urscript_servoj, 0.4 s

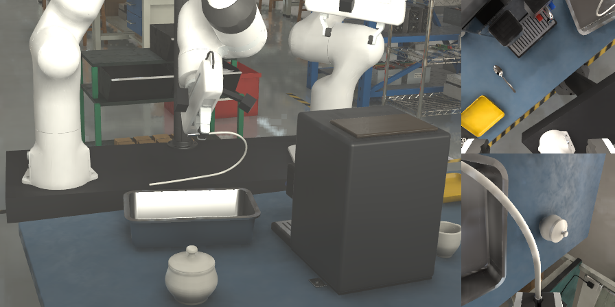R joints 92 27 -58 112 159 -26 -30, 547 -109 224, 66 -10 -74, 75 4 66, 5. L joints 44 -26 -22 129 -4 71 -191, 475 211 391, 2 -12 -99, -57 -82 9, 80. Camera 1919 -439 652, -91 26 -32, 26 96 3
servoj([1.6049, 0.4741, -1.0065, 1.9589, 2.7664, -0.4505, -0.5164]) # right
rq_move(240) # right
servoj([0.7603, -0.4537, -0.3897, 2.2602, -0.0669, 1.2348, -3.3289]) # left
rq_move(0) # left

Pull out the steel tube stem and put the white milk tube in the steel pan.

servoj([1.4539, 0.5089, -0.9074, 1.8782, 2.8409, -0.5714, -0.5023]) # right
rq_move(255) # right
servoj([0.7607, -0.4526, -0.3900, 2.2590, -0.0663, 1.2354, -3.3289]) # left
